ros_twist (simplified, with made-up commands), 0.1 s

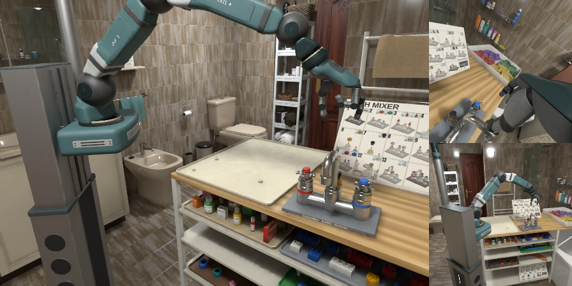R 719 -242 1192, 11 15 -98, 81 -58 1, 41, tips 15 9 124, 15 86 126, 6 44 75. Base. Camera 358 -923 1359, 6 95 -31, 100 -8 -4

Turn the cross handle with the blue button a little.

twist: {linear: {x: 0.157, y: -0.017, z: -0.042}, angular: {x: -0.12, y: 0.17, z: 0.29}}
gripper: {position: 0.026}
thumb: {thumb_x: 0.000, thumb_y: 0.000, thumb_z: 0.000}
index: {index_x: 0.000, index_y: -0.024, index_z: 0.002}
middle: {middle_x: 0.000, middle_y: 0.000, middle_z: 0.000}
cmd_vel: {linear: {x: 0.000, y: 0.000}, angular: {z: 0.00}}
